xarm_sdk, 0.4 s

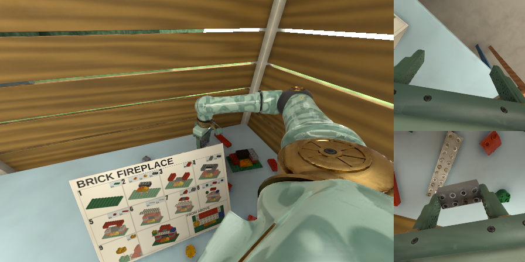R 439 -429 841, 2 0 -100, -8 100 0, 63. L 351 290 1010, 0 0 -100, -1 100 0, 110. Base. Head -48 40. Camera 155 -63 1308, 51 -57 -64, -74 -67 0
right.set_servo_cartesian([439.5, -429.2, 840.7, -180.0, 0.9, -175.4])
right.set_gripper_position(484)
left.set_servo_cartesian([350.8, 290.3, 1009.5, 179.9, 0.2, -179.7])
left.set_gripper_position(850)
base.move(0.0, 0.0, 0.0)
head.move(-48.1, 40.1)

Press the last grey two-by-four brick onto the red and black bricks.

right.set_servo_cartesian([351.0, -479.6, 840.6, -179.9, 0.4, -147.3])
right.set_gripper_position(407)
left.set_servo_cartesian([350.9, 290.4, 1009.5, 179.8, 0.2, -179.7])
